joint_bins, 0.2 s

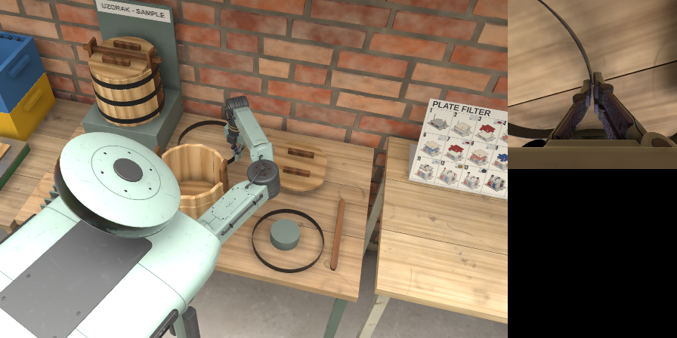R joints 15 96 -97 69 -82 86 50, 825 206 27, 0 0 -100, 5 -100 0, 3. Torso joints 618. Base. Camera -245 -530 1423, 56 35 -75, 55 -83 3

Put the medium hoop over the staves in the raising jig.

129 133 133 127 133 133 126 0 128 128 128 128
